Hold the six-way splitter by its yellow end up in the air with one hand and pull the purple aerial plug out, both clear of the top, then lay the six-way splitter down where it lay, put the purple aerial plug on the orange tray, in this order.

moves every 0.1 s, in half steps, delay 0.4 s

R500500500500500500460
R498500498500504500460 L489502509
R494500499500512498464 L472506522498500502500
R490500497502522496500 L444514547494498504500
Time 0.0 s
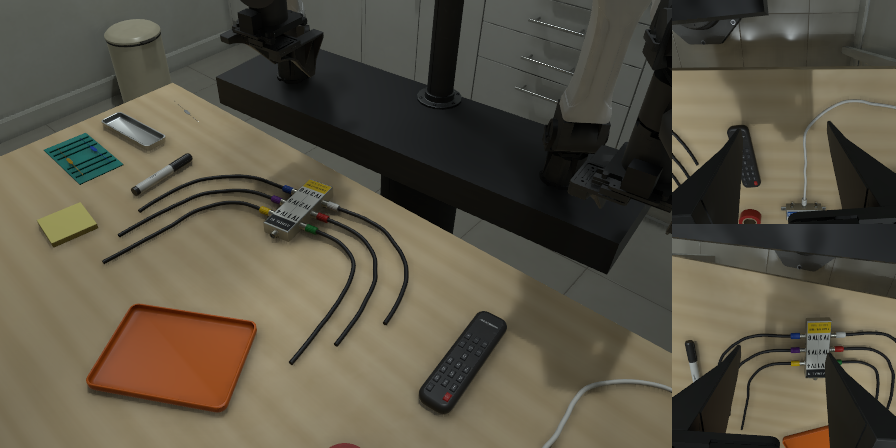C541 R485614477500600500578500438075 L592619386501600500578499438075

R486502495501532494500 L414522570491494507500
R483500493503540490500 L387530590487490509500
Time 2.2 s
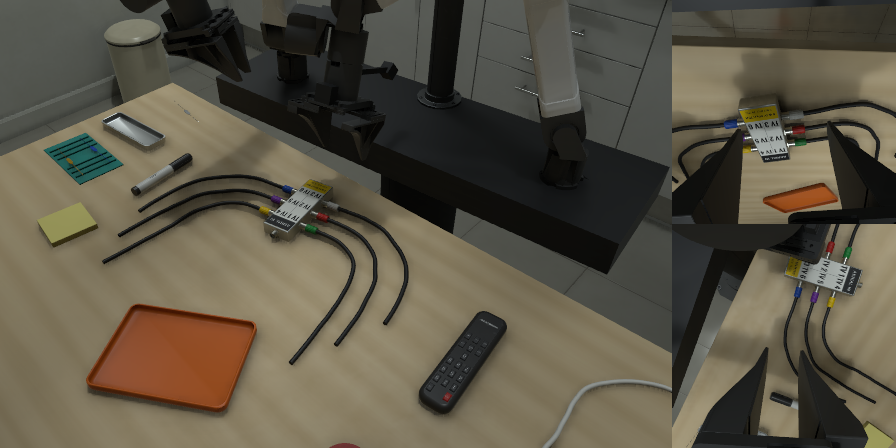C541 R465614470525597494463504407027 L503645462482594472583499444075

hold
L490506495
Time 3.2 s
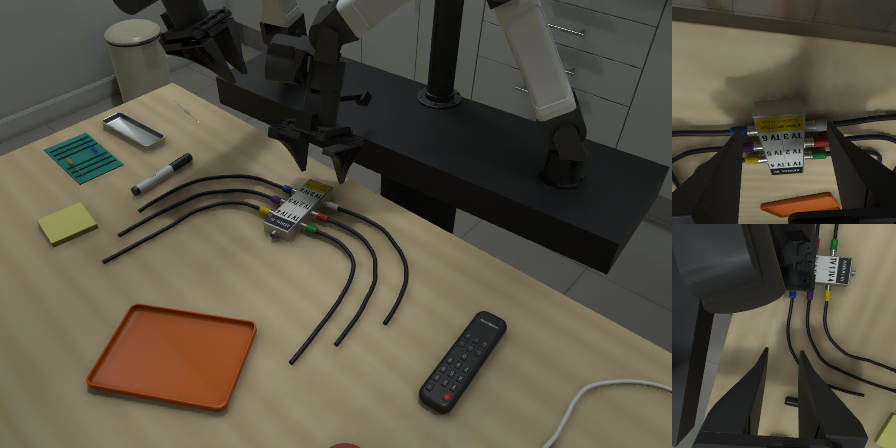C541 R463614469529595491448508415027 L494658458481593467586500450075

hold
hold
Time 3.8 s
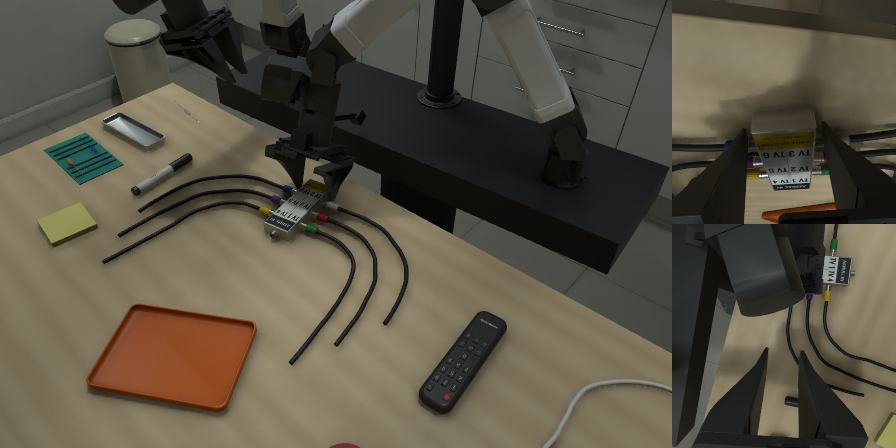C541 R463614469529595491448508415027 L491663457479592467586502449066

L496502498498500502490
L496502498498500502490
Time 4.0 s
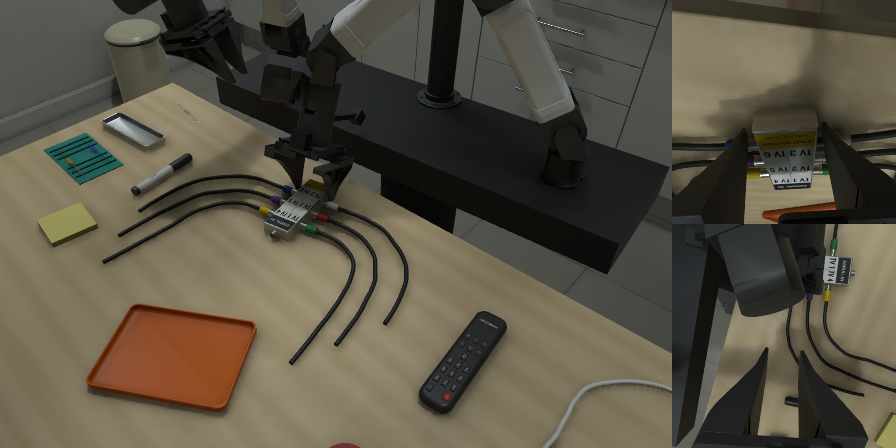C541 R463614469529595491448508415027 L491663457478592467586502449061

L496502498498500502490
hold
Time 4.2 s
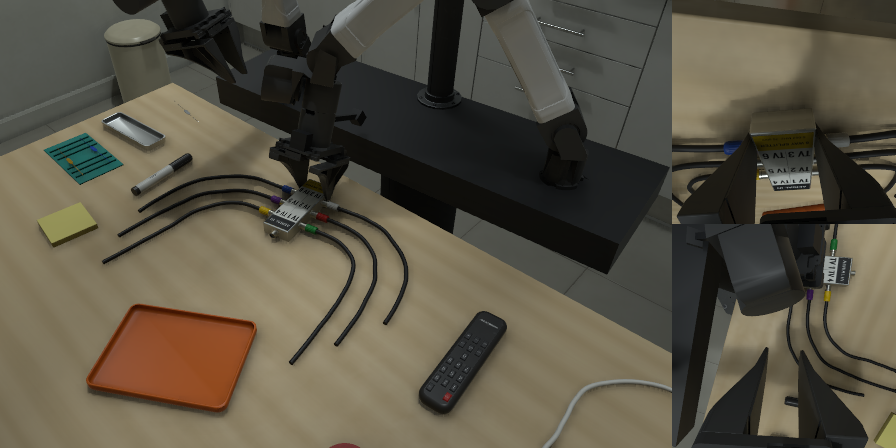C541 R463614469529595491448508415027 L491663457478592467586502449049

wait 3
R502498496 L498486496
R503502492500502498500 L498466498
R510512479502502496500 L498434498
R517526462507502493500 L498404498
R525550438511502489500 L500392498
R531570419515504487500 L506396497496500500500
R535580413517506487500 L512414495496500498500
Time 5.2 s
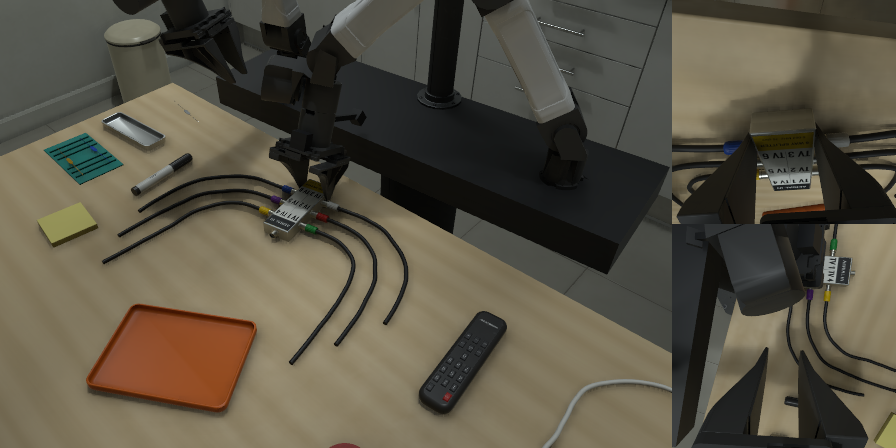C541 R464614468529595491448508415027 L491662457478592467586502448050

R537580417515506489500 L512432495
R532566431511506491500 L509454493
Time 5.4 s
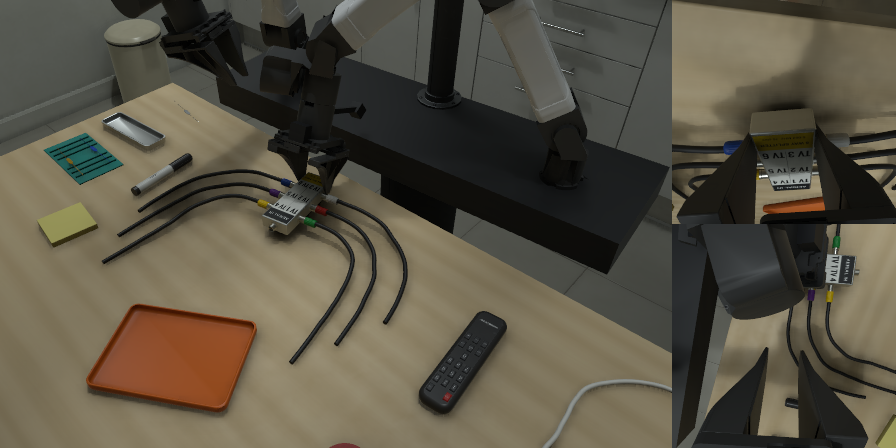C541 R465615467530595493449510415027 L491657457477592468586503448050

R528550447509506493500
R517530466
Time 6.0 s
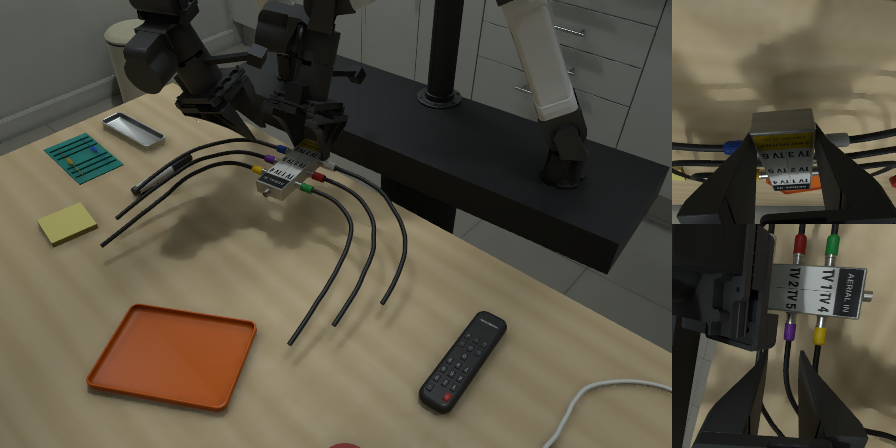C541 R472631453537593506451524416027 L491642457477592468585503448050

hold
hold
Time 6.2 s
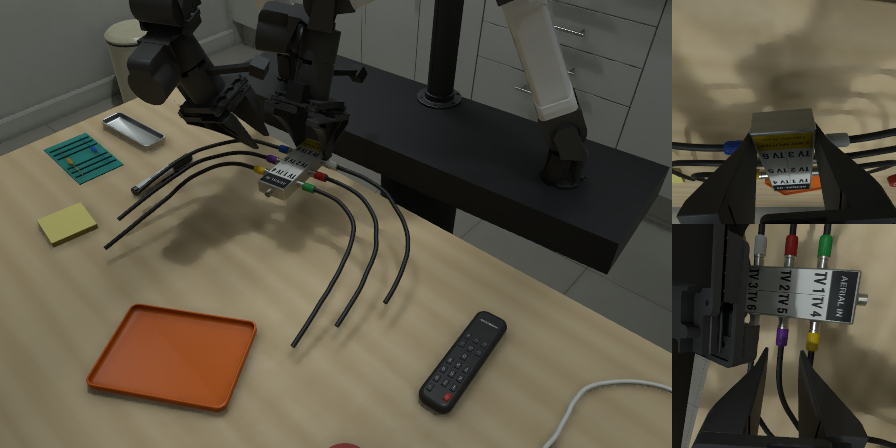C541 R473633451537593506450526417027 L492642457478592467585502448050

hold
hold
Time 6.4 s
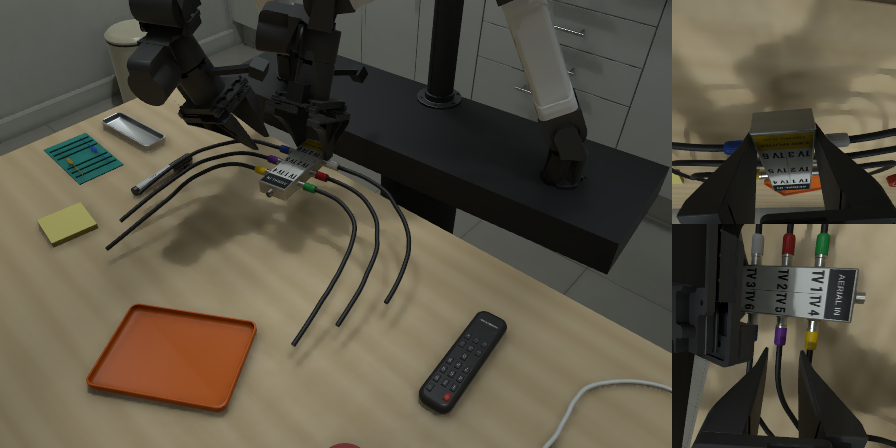C541 R473633451537593506450526417027 L492642457478592467585502448050

R506510499500502498500
R512522503502502496500
R517534507504502496500
R520540504
R520540500
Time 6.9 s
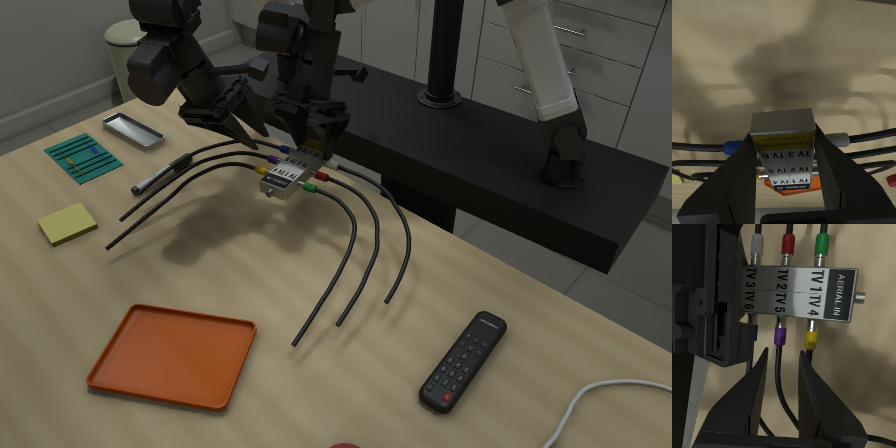C541 R473633451537593506450526417027 L492642457478592467585502448050

R518540496498502498500
R513534491
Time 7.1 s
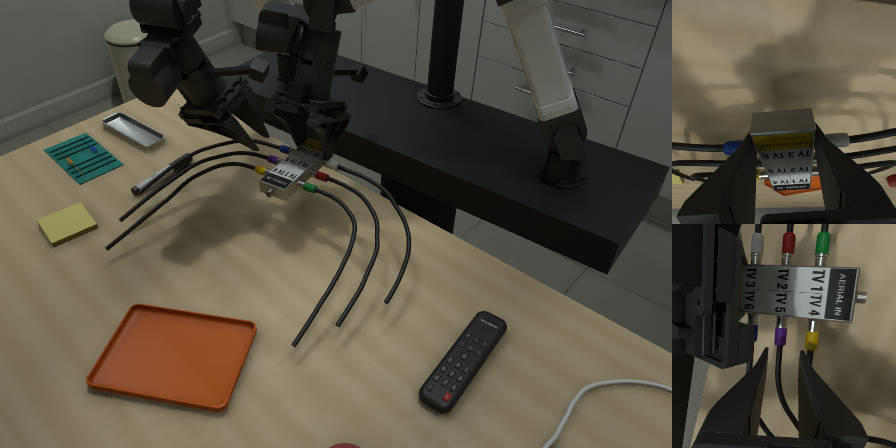C541 R474635452538592508450527418027 L492642457478592467585502448050

R509528489
R507520489
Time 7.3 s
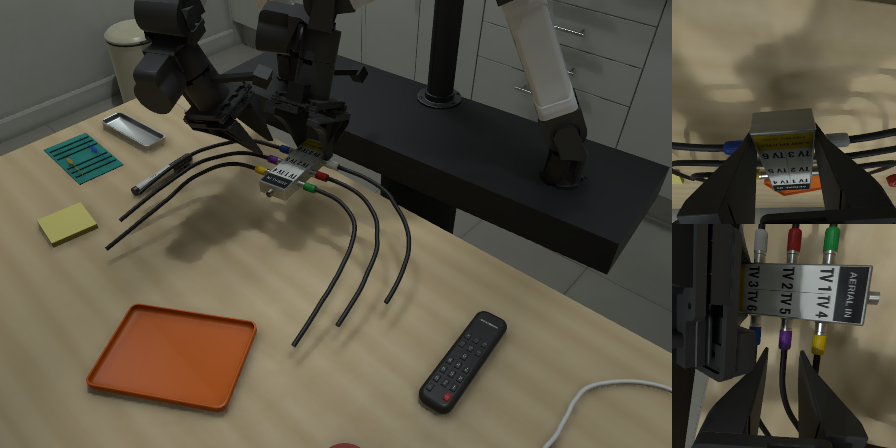C541 R475637453538592509450529418027 L492642457478592467585502448050

hold
hold
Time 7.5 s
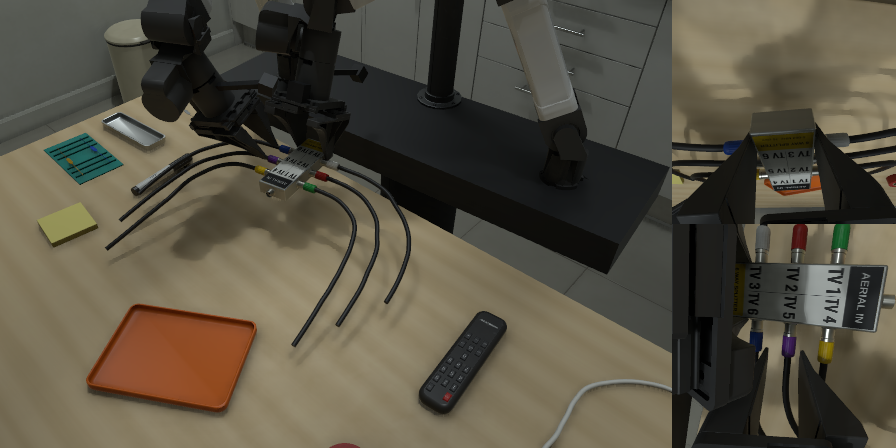C541 R477641454539592510451530418027 L492642457478592467585502448050

hold
R505504492500502498494
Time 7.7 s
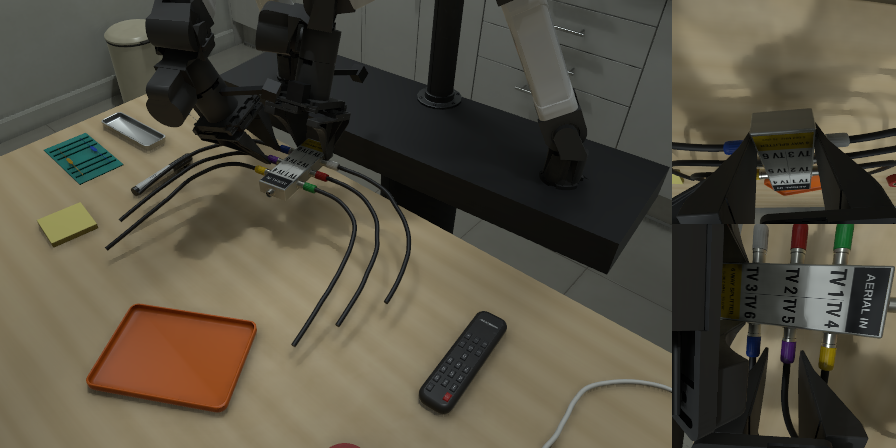C541 R477642453538592509451529418027 L492642457478592467585502448050

R509504491500502498500
R509504491500502498478
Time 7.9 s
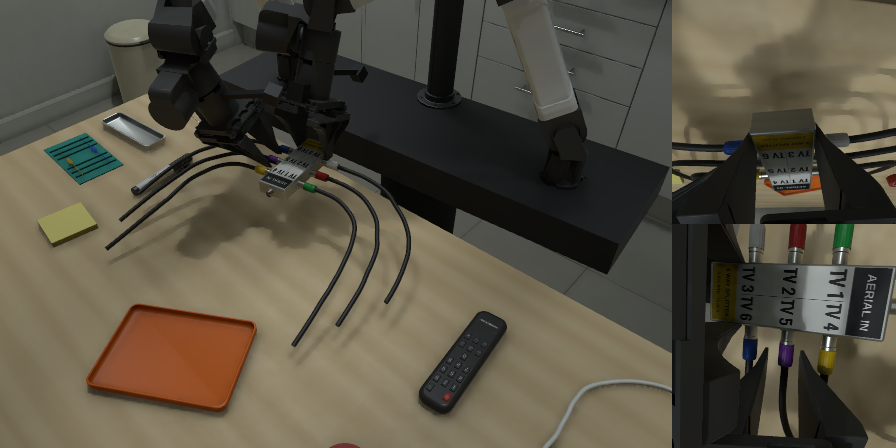C541 R477643453538592509451529418027 L492642457478592467585502448050

hold
L492488497
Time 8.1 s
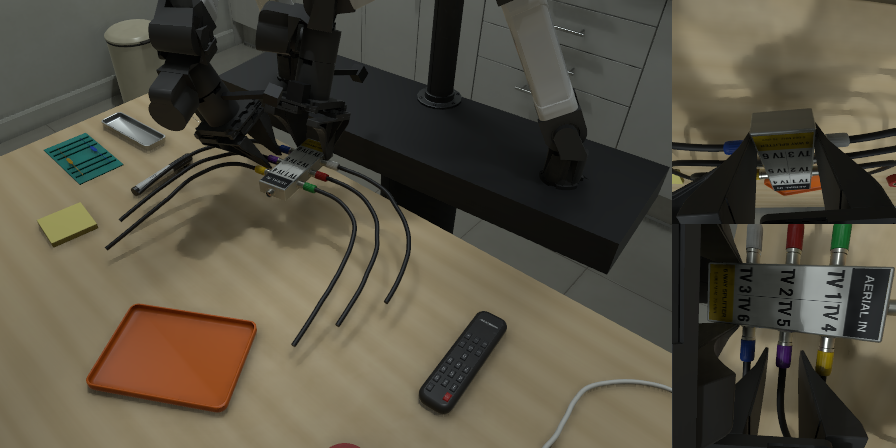C541 R477643453538592508450528418027 L492642457478592467585502448050

hold
R496504498500502502500 L503490490494498501500
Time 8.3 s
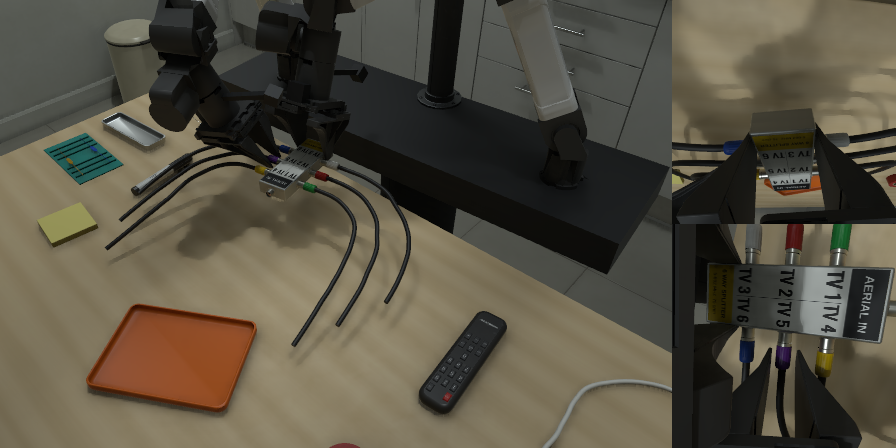C541 R478644453538592509451529418012 L492642457478592467585502448050

R485508507505502508500 L530494475487498489500
R473512518509500513500 L557496461482496477500
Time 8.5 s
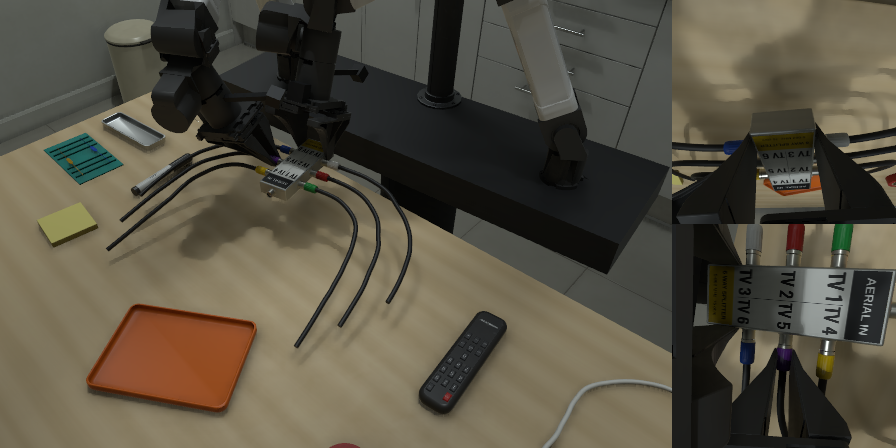C541 R478644453538592509451529418011 L492642457479592467585501448050

R462518529514500519500 L584496449475496466500
R455520540518498523500 L605494439470496454500
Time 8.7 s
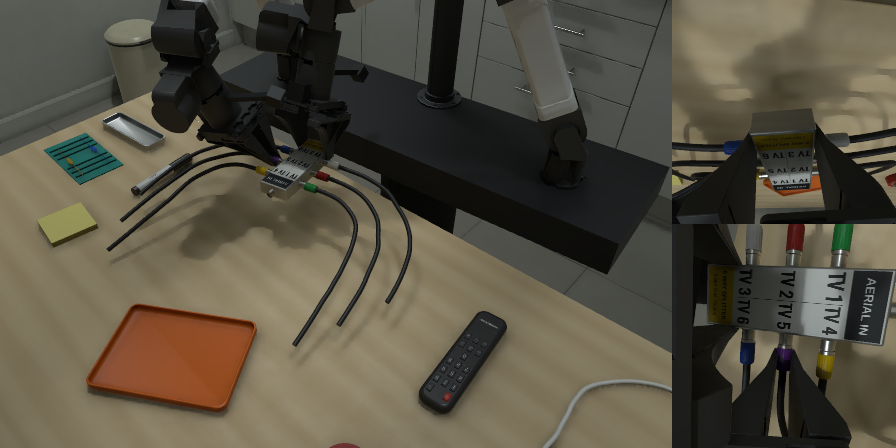C541 R478644453538592509451529418011 L492642457479592467585501448050

R446522549522498526500 L627492431465496447500
R438524555525496532500 L644488423463496437500
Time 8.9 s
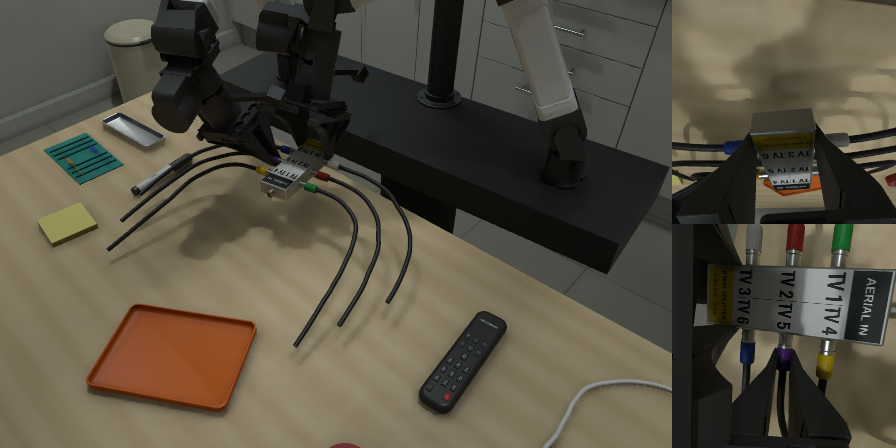C541 R478644453538592509450529418011 L492642457479592467585501448050

R433526562527494536500 L659484416460496431500
R429528566529492538500 L669478413458498425500
R443520557525492530500 L646470423462500435500
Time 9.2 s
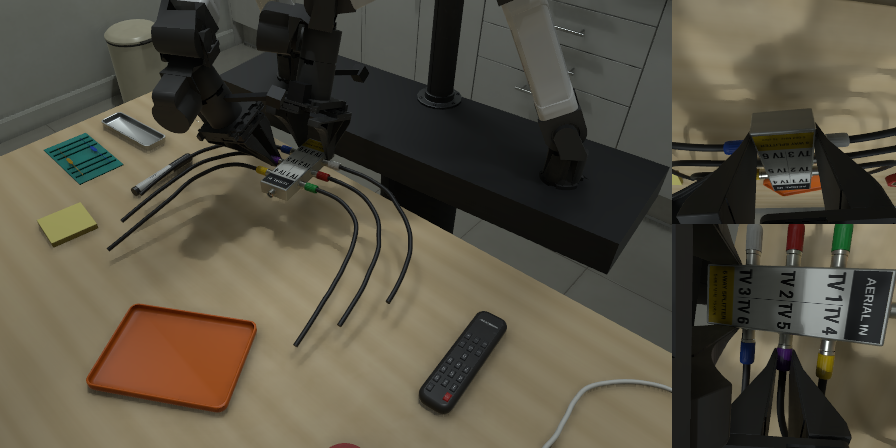C541 R477644453538592509450529419011 L493642456480592467586499448050

R465510537516494519500 L584470451473502462500
R478506526
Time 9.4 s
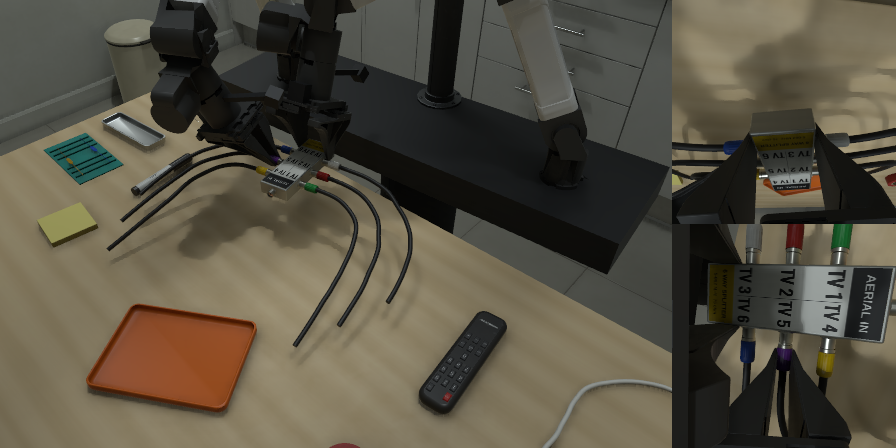C541 R476644453538592509449529419011 L494642456481592466586499448050

R487504517507496507500 L526484474485502487500
hold
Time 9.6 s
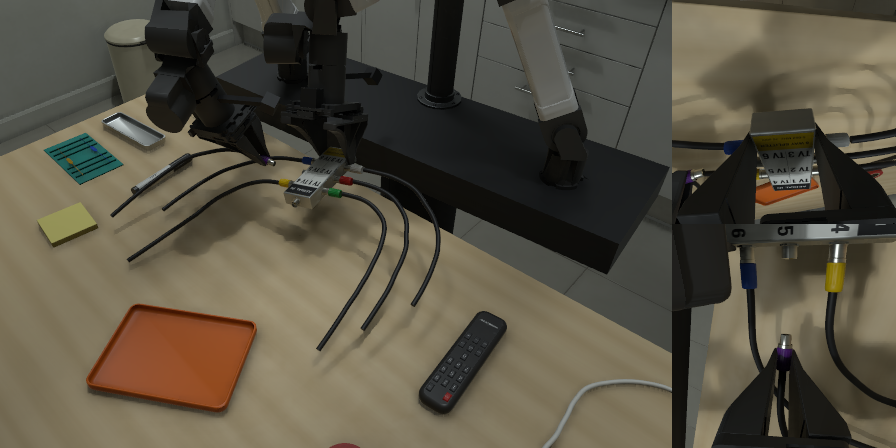C541 R470647459527595518447530421011 L509642449503590456583474451050

hold
hold
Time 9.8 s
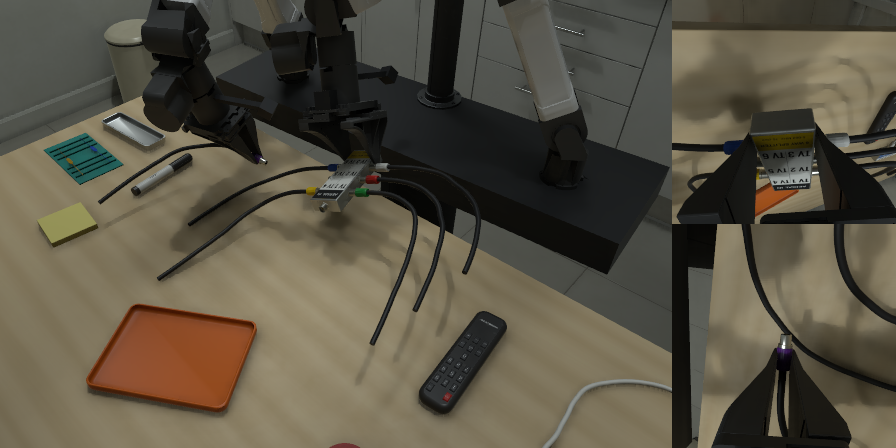C541 R468648461524595521446531421011 L514641447509588453581466452050

R499498506
hold
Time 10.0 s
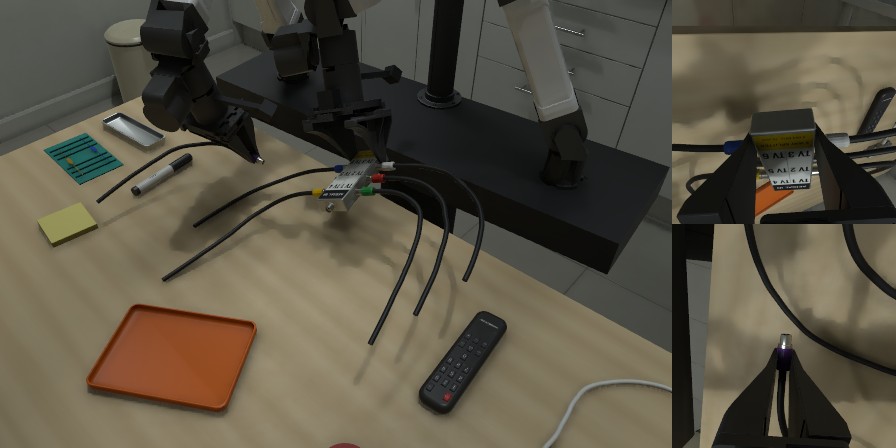C541 R467648462522595523446531422011 L516640446512587452580462453050

hold
hold
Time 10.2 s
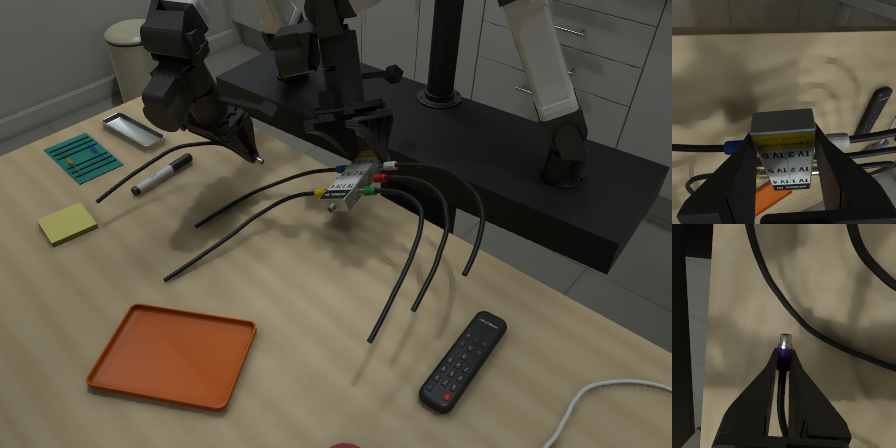C541 R467648462521595523446531422011 L516640446513586451579462453050

hold
hold
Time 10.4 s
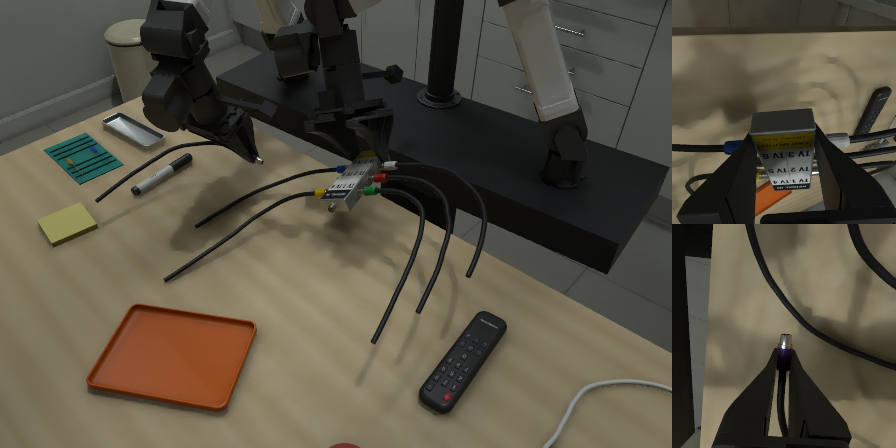C541 R467648462521595523446531422011 L516640446513586451579462453050

hold
hold
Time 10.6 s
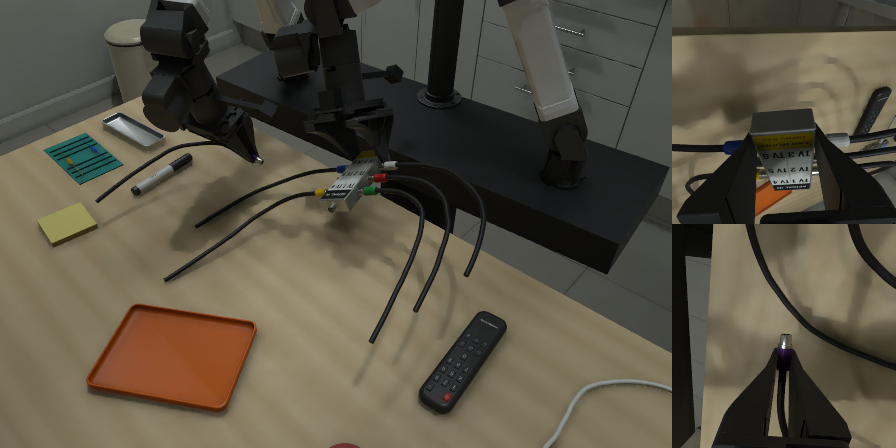C541 R467648462521595523446531422011 L516640446513586451579462453050

R494494478492502503500 L503492486492502499500
R489488447482504506500 L493494491494502503500
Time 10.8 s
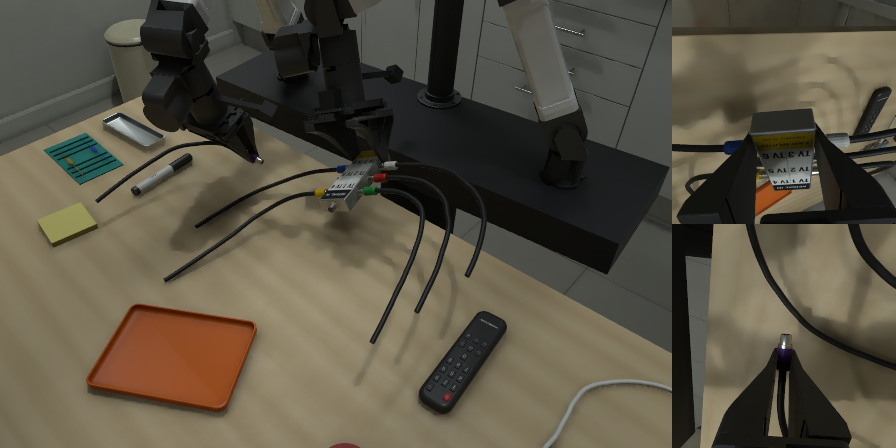C541 R467648462521595523446531422011 L516640446513586451579462453050

R484480405467510509500 L472498500499502512500
R479476373455514512500 L443504513504502524500
R478472359449516510500 L412510528511502537500
R478468357449518508500 L387518538518502549500
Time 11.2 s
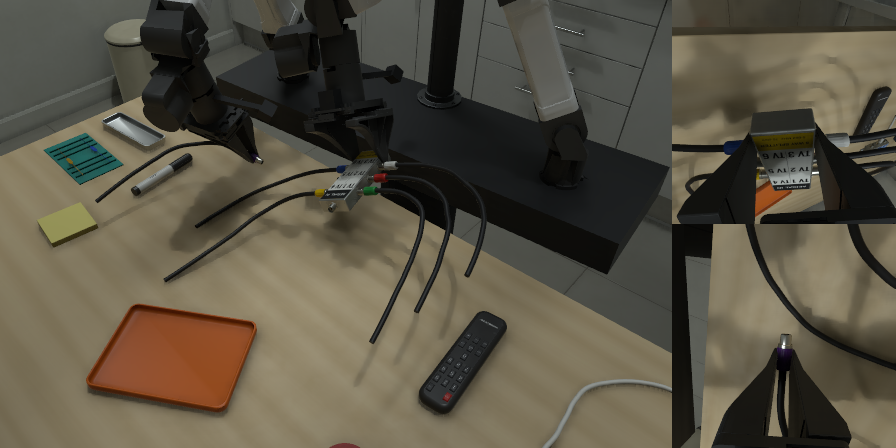C541 R466648461521595522446530421011 L516640446513586451579462453050

R477468373454516506500 L371528545523502554500
R481472395462514503500 L366540550525504556500
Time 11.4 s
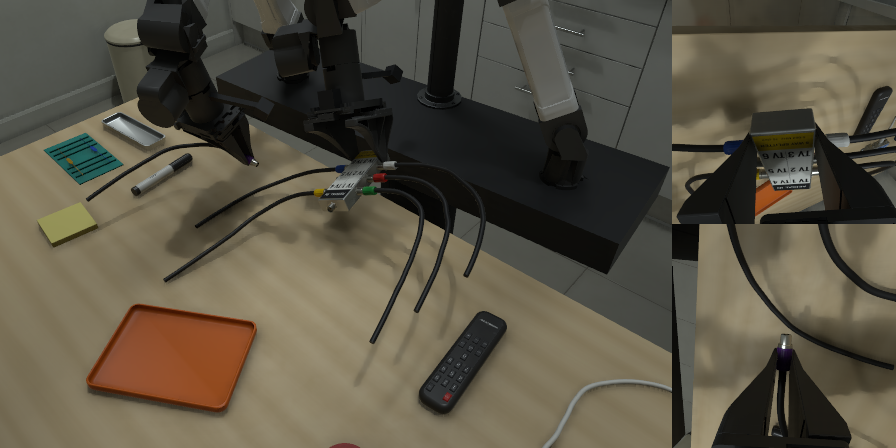C541 R465646456518597515444523420011 L515640446512587452580463453050

R488480429474510500500 L383556542520504548500
L408570532515504539500
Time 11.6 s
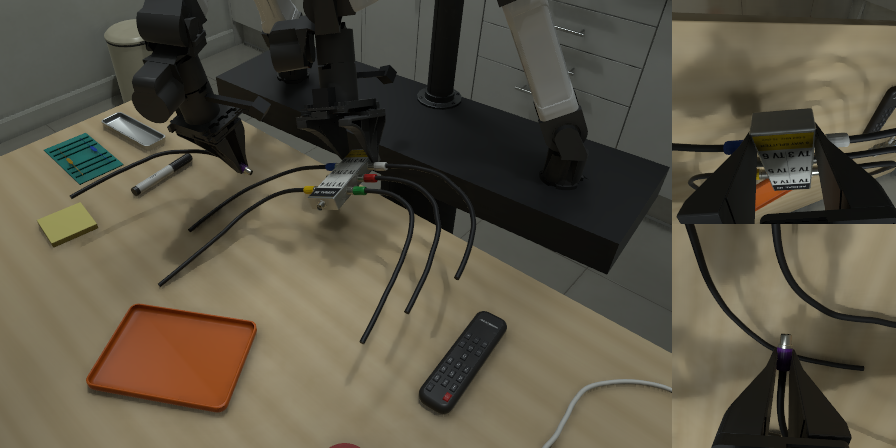C541 R464644446516599504442512420011 L510640448505588454582470452050

L433570520
L453558510
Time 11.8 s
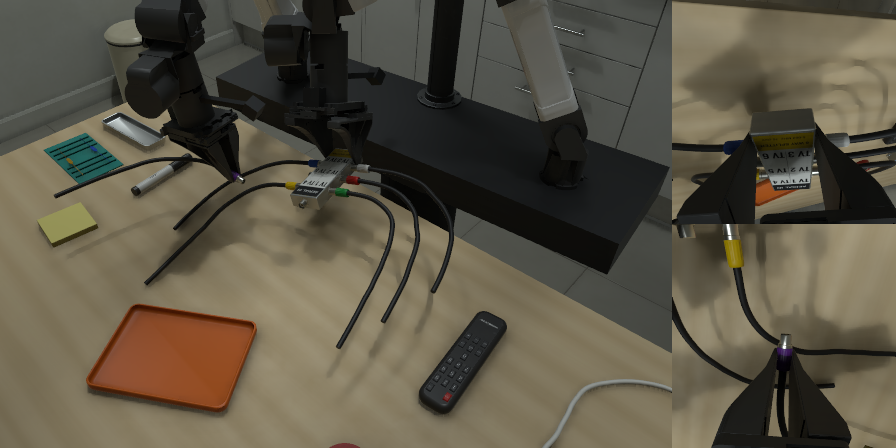C541 R462642438514599492439502421011 L503642451495591459585482451050

L464536505
hold
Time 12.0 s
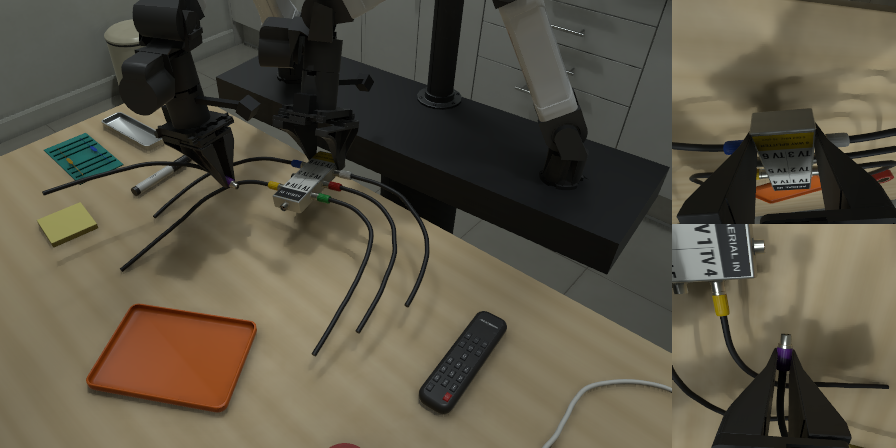C541 R461640432513598485437496423011 L495648454485592464586495449050

hold
L482500498
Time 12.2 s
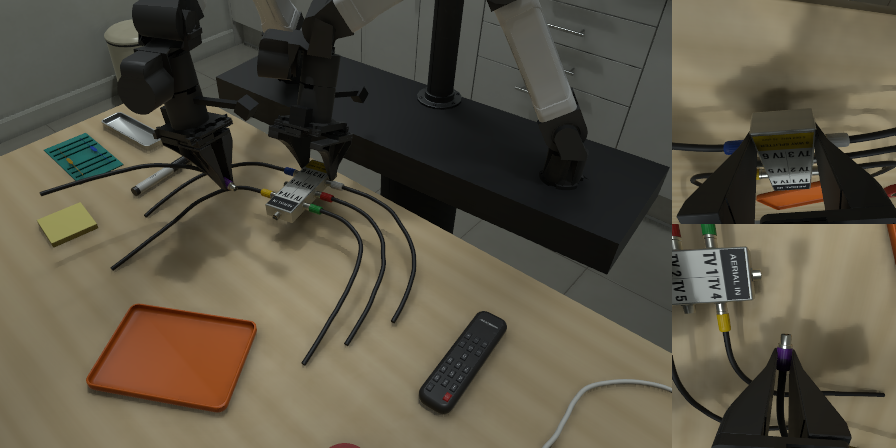C541 R461640431513598484437495423011 L493654455482592466586499449050

hold
L488500497
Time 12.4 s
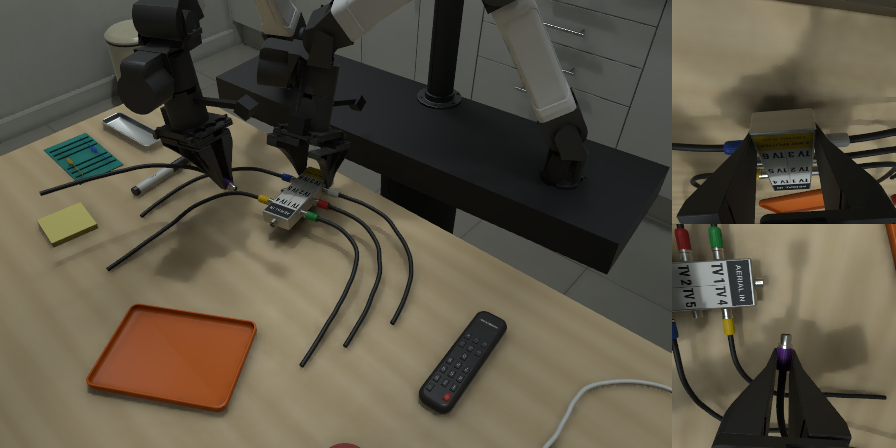C541 R461640431513598484436495423011 L492656456480592467586500449050

L490502497
L492514499498502502500
